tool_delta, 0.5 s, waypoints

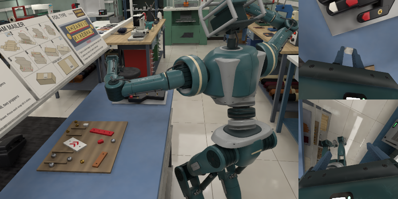R 509 324 1477, 0 100 0, 90 0 44, 110. L -216 569 1270, 0 100 -2, 79 -1 -61, 25. Base. Camera 646, -2 43 90, 100 5 0

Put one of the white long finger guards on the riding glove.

R500500500 L616467499501500468490 B499500500
